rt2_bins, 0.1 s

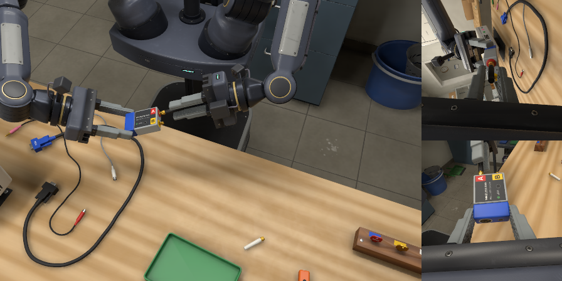R 542 61 946, -35 84 -41, 93 38 0, 49. L 487 158 968, 37 -89 -26, 15 33 -93, 17. Camera 960 388 1605, -54 -17 -82, -32 95 1

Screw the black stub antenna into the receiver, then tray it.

0 128 128 128 128 128 128 164 128 128 128 115 161 137 216
